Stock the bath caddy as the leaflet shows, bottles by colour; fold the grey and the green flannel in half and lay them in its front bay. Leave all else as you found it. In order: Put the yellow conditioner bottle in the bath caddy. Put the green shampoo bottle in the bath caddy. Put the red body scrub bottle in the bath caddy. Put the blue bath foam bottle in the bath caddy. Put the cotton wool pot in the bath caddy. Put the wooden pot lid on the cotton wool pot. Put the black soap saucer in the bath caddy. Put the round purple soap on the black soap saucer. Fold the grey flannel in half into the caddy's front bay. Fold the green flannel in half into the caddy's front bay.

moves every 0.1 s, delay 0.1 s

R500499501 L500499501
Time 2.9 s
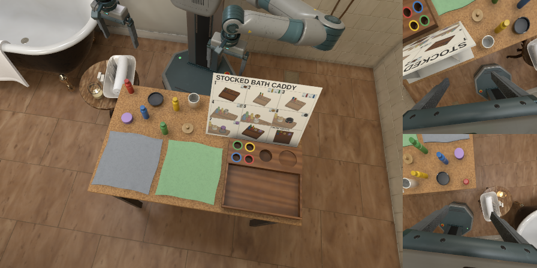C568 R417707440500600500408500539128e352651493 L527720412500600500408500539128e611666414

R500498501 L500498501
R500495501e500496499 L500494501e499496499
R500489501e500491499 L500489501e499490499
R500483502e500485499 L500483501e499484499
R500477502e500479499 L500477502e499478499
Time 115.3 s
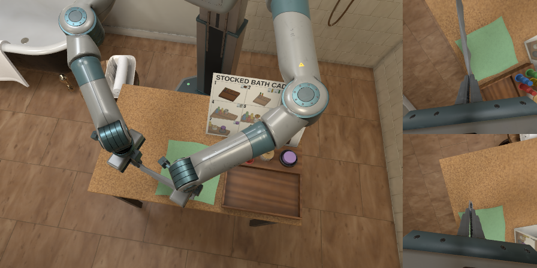C568 R445723309501600500547500588005e418637387 L493722283501600499548500588004e565631323

L508502497501500502500 B502546561
L507501499 B501550567
B501551568
B501547563
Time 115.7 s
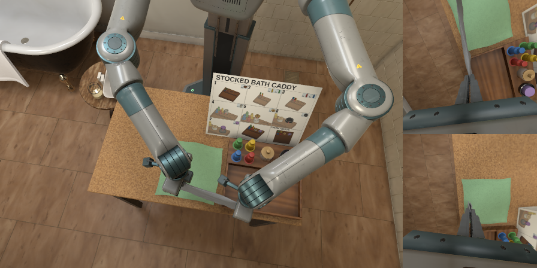C568 R491723290500600501533499595005e450637363 L543723272500600500532500595004e606631325

B502538553
B501527538
B501515521
L495498501500499498500
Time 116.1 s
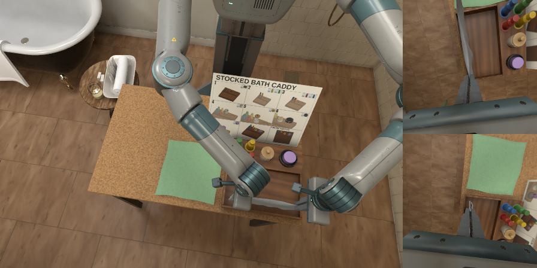C568 R535723281499600500518500598005e481636347 L589723271499600500518500598004e642631333

hold
hold
hold
R504498502500499501500
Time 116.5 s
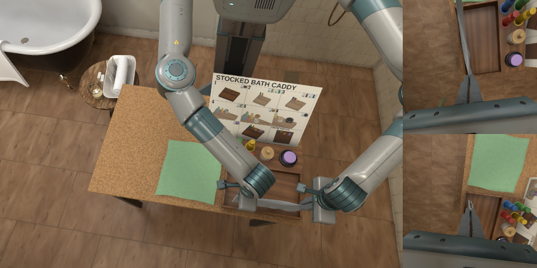C568 R536723280501600500517500599005e483637346 L590723272501600500516500599004e644631333

hold
hold
hold
R497499502
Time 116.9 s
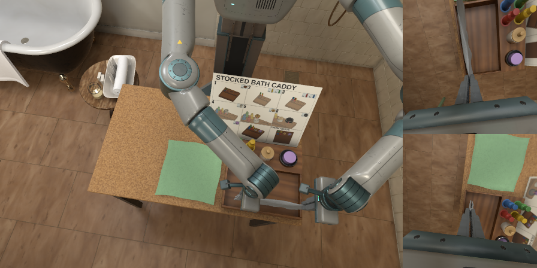C568 R538723280500600500516500599005e485637345 L592723272500600500516500599004e645631334

hold
hold
hold
hold
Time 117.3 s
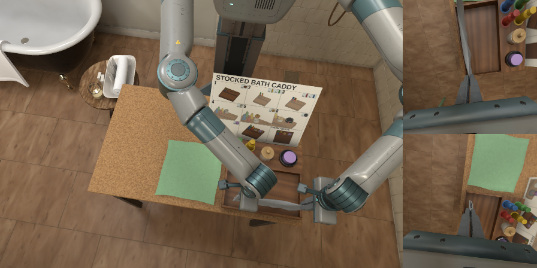C568 R537723280500600501516500599005e485637345 L591723271501600500516500599004e644631334

hold
hold
hold
hold
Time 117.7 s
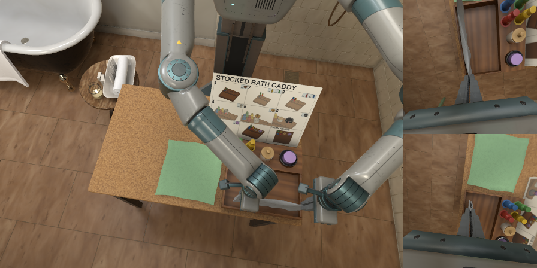C568 R537723280500600500516500599005e485637345 L591723271501600500516500599004e645631334

hold
hold
R498504501 L499505501
R496512501 L497512501
R494523501 L494523501
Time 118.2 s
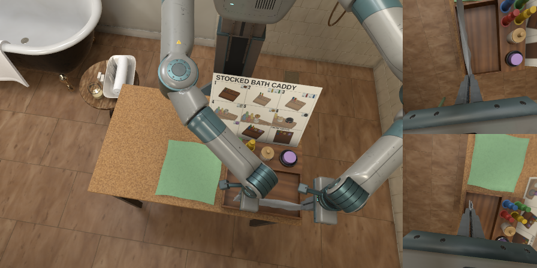C568 R537723280500600500516500599005e485637345 L591723271501600500516500599004e644631334

R493530504 L493530504
R495532512 L495532512
R498531523 L499531523
R501529531 L502529531
